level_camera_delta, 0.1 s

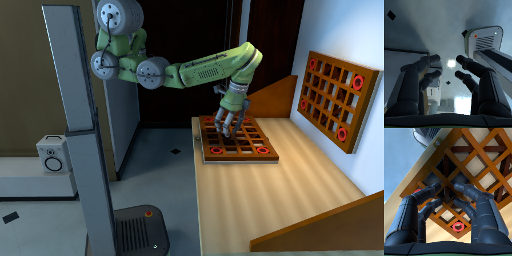R 128 372 778, -13 98 13, 68 0 74, 24, tips 19 -20 147, 18 20 146, -18 19 146, -18 -20 147. L -308 388 1557, 1 100 0, 11 0 -99, 30, tips 18 23 147, 18 -23 147, -18 -23 147, -18 23 147. Base. Camera 445, 1 43 90, 100 -1 0

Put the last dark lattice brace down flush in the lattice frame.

R500503500500500500501i500500500m500500500r500500500 L500500500500500500499t500500500i500500500m500500500r500500500 B500500500
